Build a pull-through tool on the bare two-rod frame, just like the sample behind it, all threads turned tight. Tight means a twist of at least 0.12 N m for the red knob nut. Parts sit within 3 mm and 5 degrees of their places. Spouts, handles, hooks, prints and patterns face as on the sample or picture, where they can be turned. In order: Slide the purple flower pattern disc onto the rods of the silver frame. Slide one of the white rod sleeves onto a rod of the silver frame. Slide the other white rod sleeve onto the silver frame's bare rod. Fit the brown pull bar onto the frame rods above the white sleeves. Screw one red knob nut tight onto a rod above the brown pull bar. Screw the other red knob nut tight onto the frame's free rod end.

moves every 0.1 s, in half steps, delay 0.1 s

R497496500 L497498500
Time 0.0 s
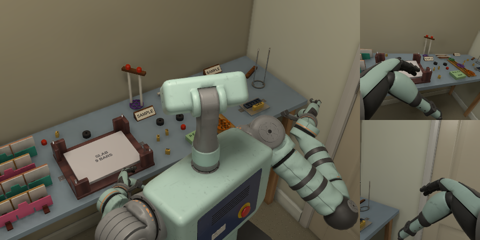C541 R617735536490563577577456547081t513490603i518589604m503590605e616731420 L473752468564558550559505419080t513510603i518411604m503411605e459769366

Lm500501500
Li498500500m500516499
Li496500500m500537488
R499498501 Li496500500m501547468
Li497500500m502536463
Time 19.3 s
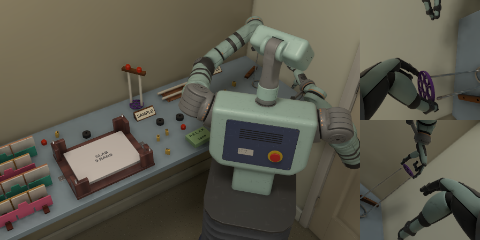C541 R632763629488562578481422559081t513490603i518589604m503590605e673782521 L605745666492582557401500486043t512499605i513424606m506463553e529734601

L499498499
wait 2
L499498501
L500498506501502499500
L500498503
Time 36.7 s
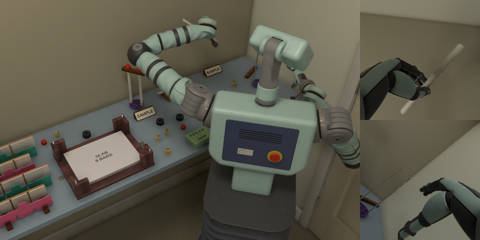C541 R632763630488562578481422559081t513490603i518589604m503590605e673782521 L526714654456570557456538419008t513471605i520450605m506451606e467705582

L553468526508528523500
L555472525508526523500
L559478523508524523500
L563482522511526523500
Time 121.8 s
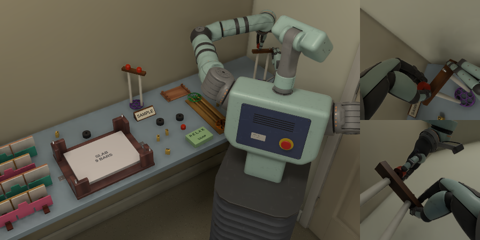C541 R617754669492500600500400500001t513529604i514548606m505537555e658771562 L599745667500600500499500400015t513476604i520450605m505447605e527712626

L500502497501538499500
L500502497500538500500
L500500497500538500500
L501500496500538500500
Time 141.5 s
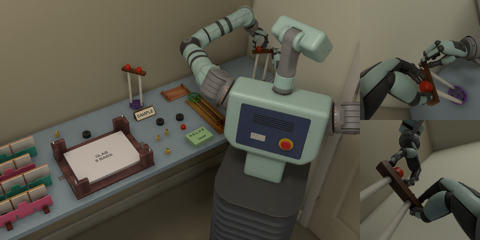C541 R617754669492500600500400500002t513529604i513548606m505538553e658771562 L599747667499600500414499449030t513482605i520439605m505439605e516722624

L501496496499394499500
L503496497499394499500
L501496499500394500500
Rt502529486i507465478 L501496499501396501500
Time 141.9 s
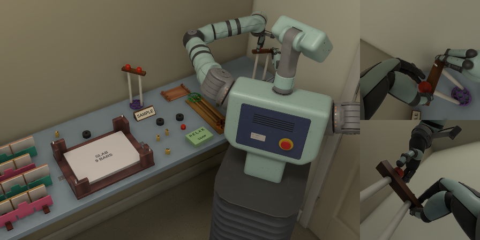C541 R616754669492500600500400500002t513529604i513548606m505538553e658771562 L599747666500600499476500403031t513482605i520439605m506439605e521713625

L503496497501396501500
L503494497501418501500
L500494497501460501500
hold
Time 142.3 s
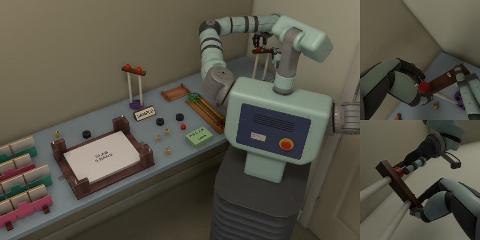C541 R617754669492500600500400500002t513529604i514548606m505538553e658771562 L599747667500600501545501411031t513483605i520439605m506439605e537703626

hold
hold
hold
hold
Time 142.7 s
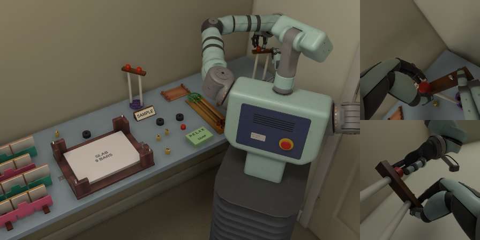C541 R616754669492500600500400500002t513529604i514548606m505538553e658771562 L599747667500600501549501413031t513483605i520439605m506439605e538702626

Lt500493500i500505500m500505500
Lt500488500i500511500m500511500
L501496496500502500500t500495500i500505500m500504500
Lt500495499i499502500m500502499
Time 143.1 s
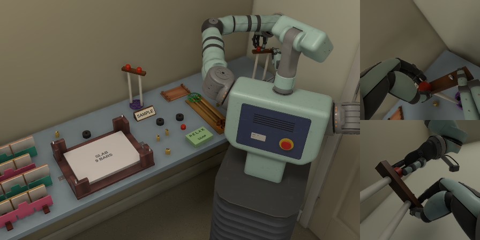C541 R617754669492500600500400500002t513529604i514548606m505538553e658771562 L599747666500600501549501413018t513476605i521445605m506445606e538702626

L500496497500504500500t501491497i499501499m500503498
L500496497500512500500t501487496i499504499m499505498
L500496497500546500500t500489496i499504498
L500496497500584500500t500489496i499506498m499508497
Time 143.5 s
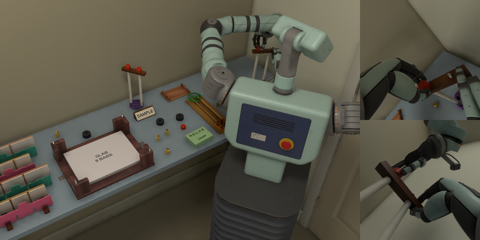C541 R617754669492500600500400500002t513529604i514548606m505538553e658771562 L599747666500600500541501409016t514474604i520445605m505444605e537703626

L497496497500600500500t500491498m500507498
L497496497500604500500t500490497m500507498
L500496497500606500500
L501496499499606499500t499489497e454550487
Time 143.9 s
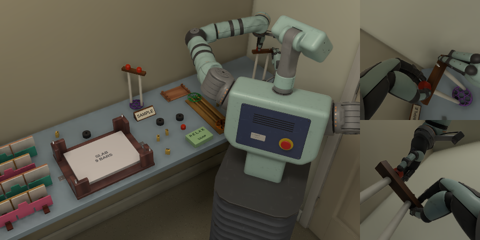C541 R616754669492500600500400500002t513529604i514548606m505538553e658771562 L599747666499600500468500405015t514474604i520446605m505445605e522714625

L501496499500604497500
L501496499501604499500
L501496499501604499500
L501496499499604499500
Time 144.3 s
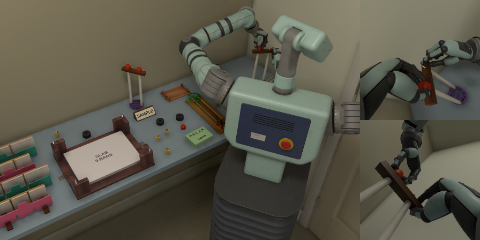C541 R617754669492500600500400500002t513529604i514548606m505538553e658771562 L599747666499600500410500456015t513474604i520446605m505445605e515722623

L503498497500604500500
L503498497501606499500
L503498497500606500500
Rt503529486i507465477 L503498497501598501500
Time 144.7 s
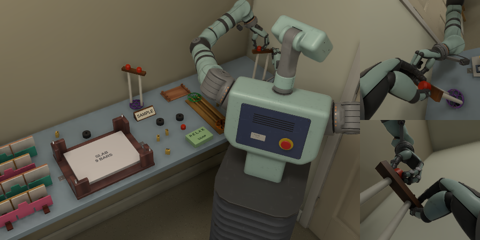C541 R617754669492500600500400500002t512529604i514548606m505538553e658771562 L598747666501600499405501533015t513474604i520446604m505445605e527725626

L503498494503560500500
L503496494501522501500
hold
hold
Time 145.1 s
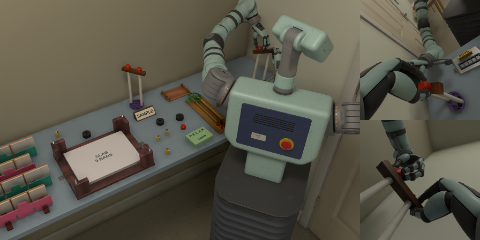C541 R617754669492500600500400500002t512529604i514548606m505538553e658771562 L599747666501600499424501565015t513474604i520446604m505445605e541721627

L500498497501496501500t499491498i500503500m500505498
L500498497501486501500t500497499i500501500m500502499
L500498497501452501500t500501500i500499500m500499500
L500498497500416500500t500501500i500498500m500499500
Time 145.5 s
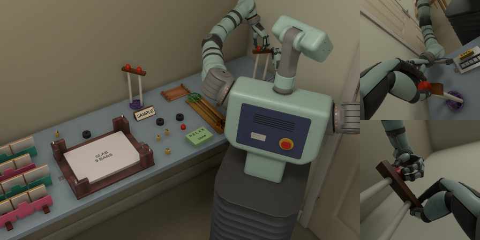C541 R617754669492500600500400500002t512529604i514548606m505538553e658771562 L599747666500600500418500558017t513475604i520446605m505445605e539721627

L500498497500398500500t500501500i500498500m500498500
L500496497500396500500t500502500i500497500m500497500
L500496497500396500500t501506500i500494500m500495500e438498485
L503498497501396499500t501506500
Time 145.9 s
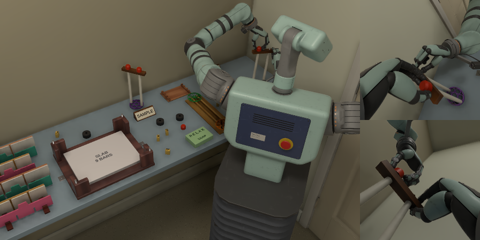C541 R616754669492500600500400500002t512528604i514547606m505538553e658771562 L598747666499600500401499486022t512478604i520443605m505442605e521724625

L503498497501396499500i500497500
L503496497499396499500t500502500
L503496497499396499500
L501496499500396500500
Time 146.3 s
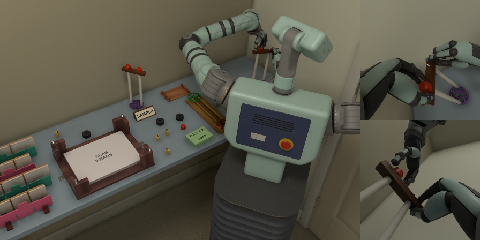C541 R617754669492500600500400500002t512529604i514548606m505538553e658771562 L599748666500600500440499420031t513483605i520439605m505439605e515719624

Rt504529486 L501496499500394500500
L501496499501394501500
L503496497501396501500
L503494497501402501500
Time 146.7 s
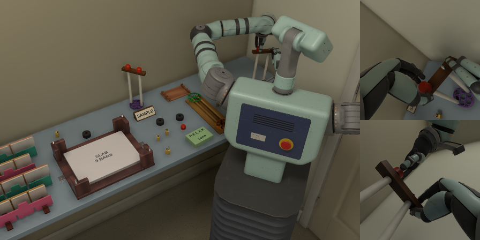C541 R617754669492500600500400500002t513528604i514547606m505538553e658771562 L599748666500600500515500401031t513483605i520439605m505439605e527709626

L500494497501438501500
hold
hold
hold
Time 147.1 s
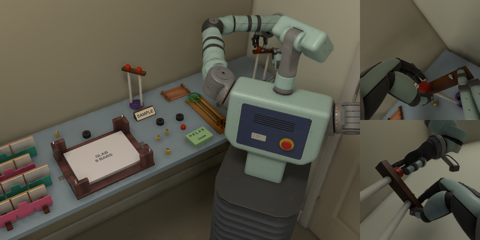C541 R617754669492500600500400500002t513528604i514547606m505538553e658771562 L599747666500600501549501413031t513483605i520439605m505439605e538702626

hold
L503496497
hold
L503496497500498500500
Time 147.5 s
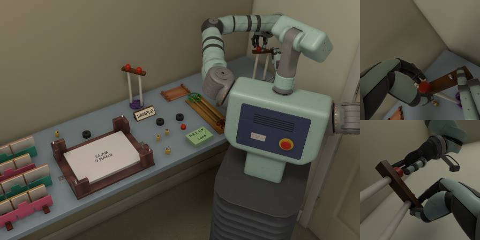C541 R617754669492500600500400500002t513528604i514547606m505538553e658771562 L599747666500600501549501413031t513483605i520439605m505439605e538702626

hold
hold
L500498497500502500500t500497500i500501501m501503500
Lt500491500i500507501m501509500
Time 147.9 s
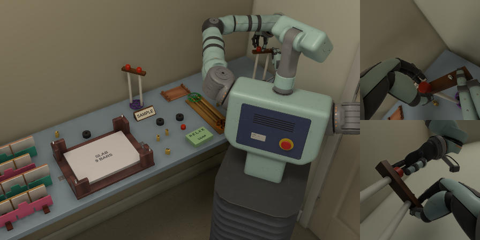C541 R617754669492500600500400500002t513528604i514547606m505538553e658771562 L599747666500600501550501413031t513483605i520439605m505439605e538702626

L503496497500502500500t500489500i500511500m500511500
L503496497500502500500t500495499i500502499m500502499
L503496497500504500500t500492498i499502499m500503498
L500496497500512500500t501487496i499503499m500505497
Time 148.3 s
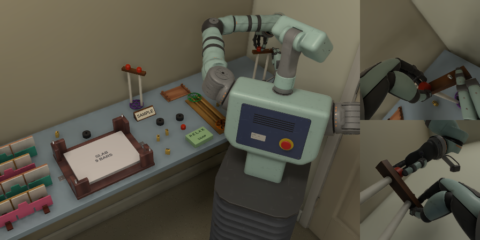C541 R617754669492500600500400500002t513528604i514547606m505538553e658771562 L599747666500600500548501412018t513476605i520446605m505444606e538702626

L500496497500546500500t500489496m499507497
L500496497500584500500t500489496i500506498m499509497
L497496497500600500500t500491497i500505498m500508497
L497496497500604500500t500489497
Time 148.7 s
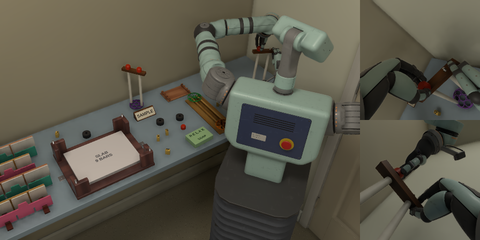C541 R617754669492500600500400500002t513528604i514547606m505538553e658771562 L600747666499600500507500400015t514474604i520447605m505445605e530708626

L500496497499604499500
L501496499500604497500
L501496499500606497500
L501496499501606499500
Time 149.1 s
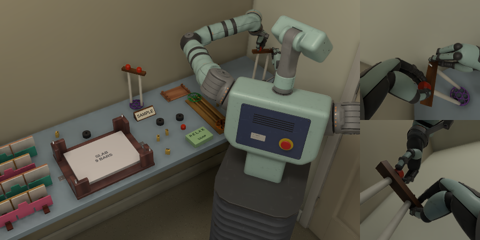C541 R617754669492500600500400500002t513528604i514547606m505538553e658771562 L599747666499600500434500425015t514474604i520447604m506445605e517718624

L501496499501604499500e521538505
L503496497500604500500
L503498497500604500500
L503498497500604500500
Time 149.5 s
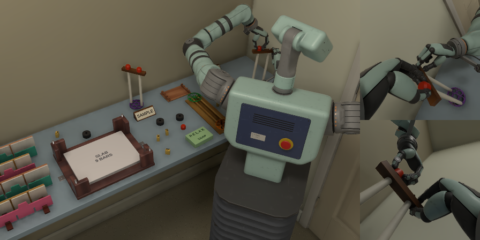C541 R617754669492500600500400500002t513528604i514548606m505538553e658771562 L599747666500600500400500493015t514474604i520447604m506445605e519725624

L504498496500606500500
L504498496500598500500
L504498496500562500500t498488497m499507498
hold
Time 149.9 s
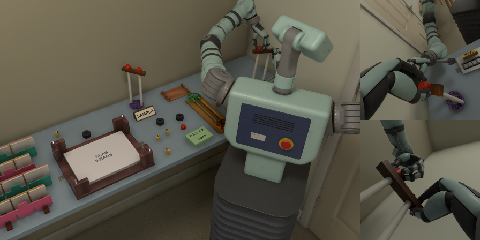C541 R617754669492500600500400500002t513528604i514548606m505538553e658771562 L599747666501600499421501561015t515474604i520447604m506446605e538722627

L501498496501504501500
hold
Lt498491497i499502499m500505498
L503498497500496503500t499497499i500501500m500502499
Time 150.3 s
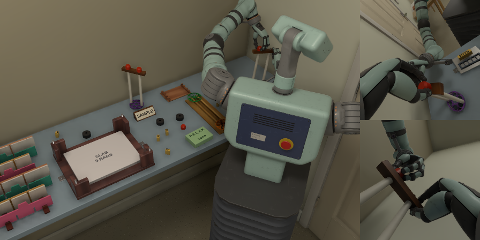C541 R617754669492500600500400500002t513528604i514548606m505538553e658771562 L599747666502600500424501565015t514475604i520448604m505446605e541721627

L503498497500488503500t500501500i500499500m500499500
L501498496500452503500t500501500i500499500m500498500
L501498496501414501500t500501500i500498500m500498500
L497498497500398500500t500501500i500497500m500497500
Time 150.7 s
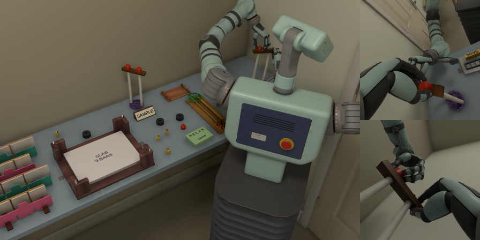C541 R617754669492500600500400500002t513528604i514548606m505538553e658771562 L600747666500600500410500543019t514477605i520446604m505445605e536722627

L497498497500396500500t500505500i500494500m500494500
L501498496501396499500t499506500i500493501m500495500
L504496496501398499500i500495501
L504496496500398497500t499502500i500498501e482476496
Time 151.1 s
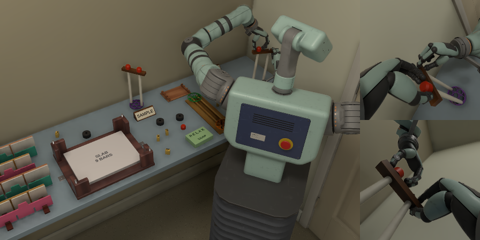C541 R616754669492500600500400500002t513528604i514547606m505538553e658771562 L599748666499600501406500466030t514482605i520440605m505439605e518723624

L503496497499396499500t499500500
L501496499500394500500
L501496499500394500500
L503496497500396500500
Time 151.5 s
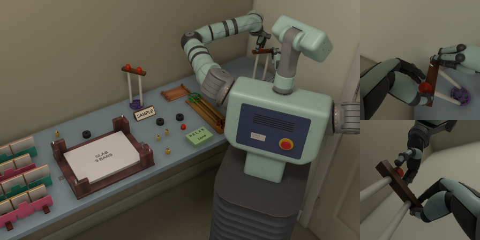C541 R616754669492500600500400500002t513528604i514547606m505538553e658771562 L599748666500600500457500410031t513483605i520439606m505439605e517716624

L503496497501396501500
L501496499501394501500
L501494499501402501500
L501494499501438501500
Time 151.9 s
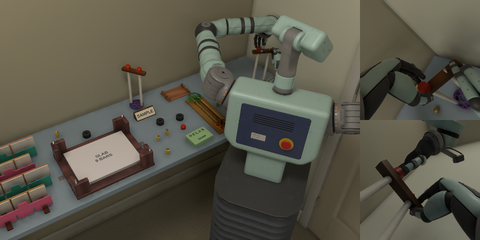C541 R617754669492500600500400500002t513528604i514547606m505538553e658771562 L599748666500600500533500406031t513483605i520439606m505439605e532706626

hold
Rt505529487i508465477
hold
L500496497
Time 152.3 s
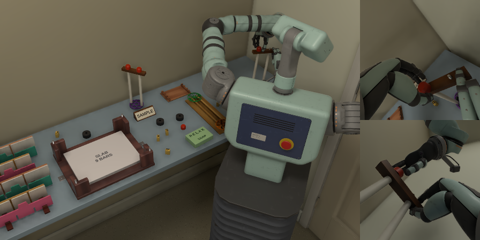C541 R617754669492500600500400500002t513528604i513547606m505538553e658771562 L599747666500600501549501413031t513483605i520439606m505439605e539702626

hold
Lt500498500i500502500m500501500
Lt500493500i500508500m500507500
Lt500488500i500511500m500512500
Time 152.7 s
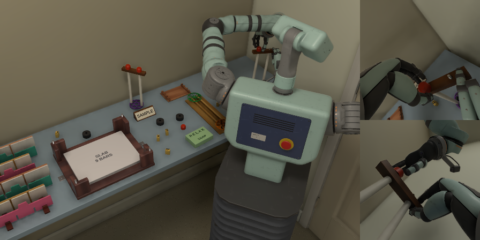C541 R617754669492500600500400500002t513528605i513547606m505538553e658771562 L599747666500600501549501413030t513482605i520440606m505439605e539702626

L499496496500502500500t500495499i500503499m500502499
Lt500492497i499503498m500503498
L500498497500504500500t501488496i499504498m500505497
L500496497500506500500t500492498i499504499
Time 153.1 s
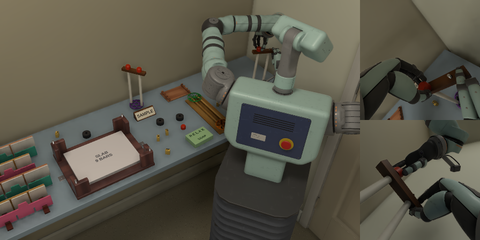C541 R617754669492500600500400500002t513528605i513547606m505538553e658771562 L599747666500600501548501412017t513475604i520446605m505444605e538702626

L500496497500534500500t500494499i500503500
L500496497499574499500m499505499
L497496497499598499500t499492498
L496496499500604500500t499491497i499503499m500505498
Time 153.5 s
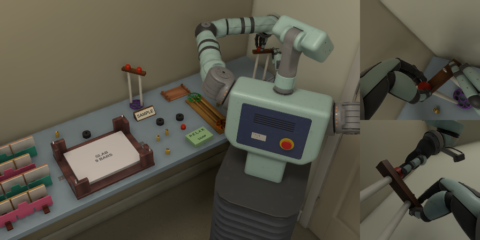C541 R617754669492500600500400500002t514528605i513547606m505538553e658771562 L600747666500600500513500401016t514475604i520447605m505445605e531707626

Rt503530485 L499496499501604499500t499490497i499504499m500506498
L501498499501604499500m500506497
L501498499501606499500t499489497i499505498m500508497
L501496499500604500500
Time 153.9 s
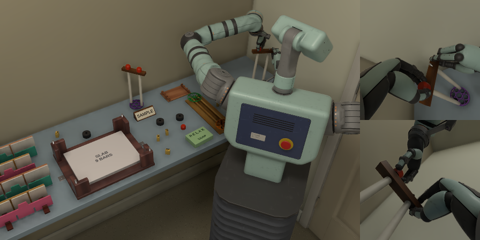C541 R616754669492500600499400500002t513528605i513547606m505538553e658771562 L599748666499600500439500421015t514474604i520448605m505445605e517717624

L501496499499604499500
L501498499499604499500
L501498499501604499500
L503496497501604499500
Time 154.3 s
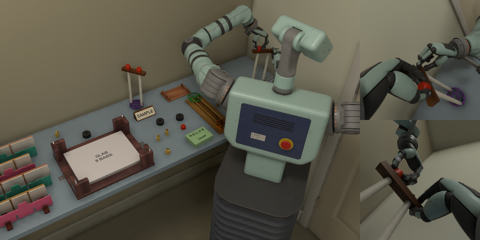C541 R617754669492500600500400500002t513528604i513547606m505538553e658771562 L599748666500600500401500487015t514474604i519448604m505445605e518723624

L504498496500606500500
L504498496500604500500
L503498497501574501500
L503498497501532501500
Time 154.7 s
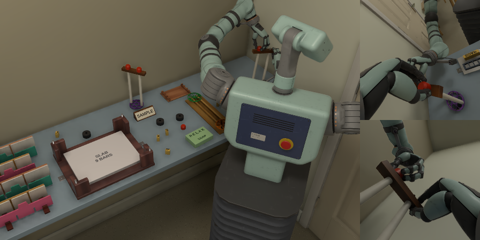C541 R617754669492500600500400500002t513528604i513547606m505538553e658771562 L599747666501600499419502559015t514475604i519448604m505446605e536722627

Lt498488497m500506498
hold
hold
L503498497501496501500t498490497i500503500m500505498
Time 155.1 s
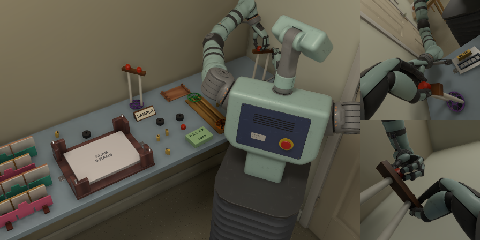C541 R617754669492500600500400500002t513528604i513547606m505538553e658771562 L599747666501600499424501565015t514475604i519448604m506446605e541720627

L503498497501486501500t499496499i500501500m500502499
L503498497500452503500t500501500i500499500m500499500
L500498497500414503500t500501500m500499500
L497500497500398500500t500501500i500498500m500498500
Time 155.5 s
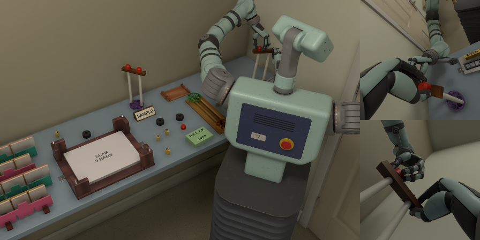C541 R617754669492500600500400500002t513528604i513547606m505538553e658771562 L599747666500600500410500544018t514477605i520448605m506445605e535722627

L500498497501396499500t500501500i500497500m500498500e422512483
L503496497501396499500t500504500i500495500m500496500
L503496497501396499500t500506500i500493500m500496500
L503498497500396500500t499505500
